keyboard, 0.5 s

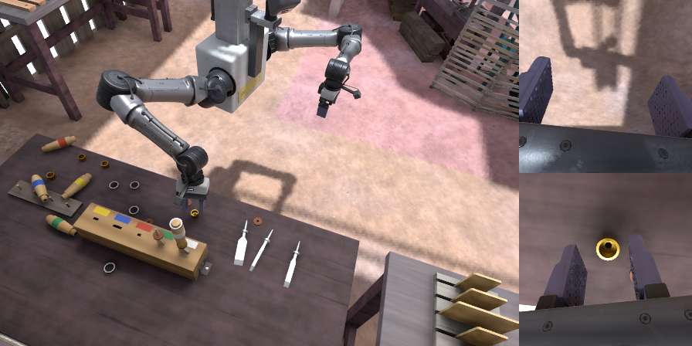R -160 926 572, -3 94 -34, -100 0 8, 43. L 329 875 1039, 0 100 0, -50 0 -87, 94. Base. Camera 983, 5 79 61, 100 -6 0

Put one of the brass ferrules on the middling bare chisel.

R> a1 f31 s4
